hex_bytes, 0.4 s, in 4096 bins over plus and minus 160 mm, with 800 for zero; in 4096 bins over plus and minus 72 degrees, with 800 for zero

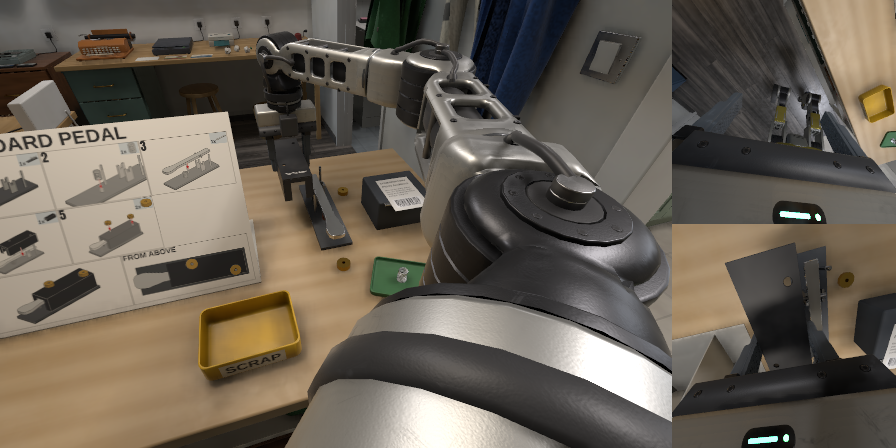R -97 327 596, 0 100 0, 96 0 28, 58. L -367 137 -73, 0 100 0, 48 0 87, 110. Base. Head -61 40. Camera 452, 0 64 77, 100 0 0

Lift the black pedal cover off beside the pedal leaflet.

80965FAA380080080091D800800800800800800000800800800800800
